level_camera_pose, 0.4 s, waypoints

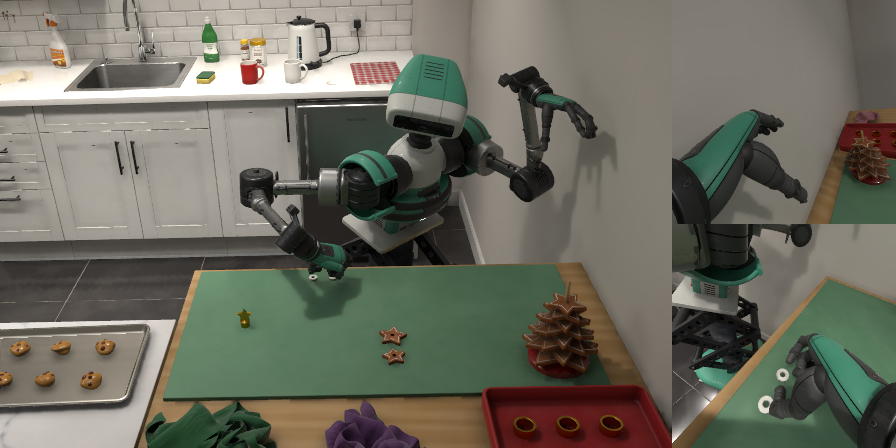R -51 1055 1643, -9 91 41, 98 1 19, 23, tips 17 20 107, 17 73 108, 6 44 74, -10 41 66, -22 39 59. L 527 702 1647, 5 77 -64, -61 53 59, 96, tips 15 12 123, 21 -106 124, 4 -106 125, -12 -107 122, -28 -104 102. Base. Camera 1093, -1 49 87, 100 3 0
R487764661491591541598501519023t500500500i500500500m500500500r500500500l500500500 L632676662505577436439553559096t500500500i500500500m500500500r500500500l500500500 B500500500

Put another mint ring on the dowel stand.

R490770661491591541598501519023
